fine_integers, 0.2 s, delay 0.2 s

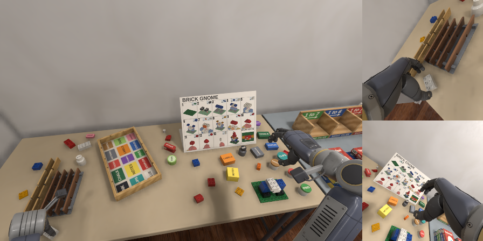R 435 -382 313, 44 0 -90, 90 -1 44, 59, tips 15 10 124, 24 83 125, 7 84 125, -10 40 66, -21 39 60. L 418 441 49, 0 0 -100, -53 -85 0, 64, tips 15 -7 124, 24 -86 125, 6 -87 125, -10 -41 66, -22 -39 60. Base. Camera 116 -13 760, 75 -12 -65, -15 -99 0
43509,-38155,31325,19732,19597,4532,5880,1499,975,12441,2426,8337,12536,653,8372,12494,-959,4042,6573,-2103,3935,5966,41835,44100,4851,30183,-8576,-7,6438,1507,-712,12439,2369,-8620,12540,584,-8682,12535,-992,-4064,6627,-2168,-3864,5968,0,0,0

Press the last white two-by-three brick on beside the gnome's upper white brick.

43504,-38157,31324,19734,19596,4535,5850,1508,911,12444,2426,8317,12535,650,8450,12495,-962,4112,6558,-2078,3940,5973,41741,44043,2052,30229,-8715,-44,6442,1514,-678,12435,2358,-8600,12537,588,-8663,12532,-995,-4079,6631,-2148,-3863,5958,17,15,-2
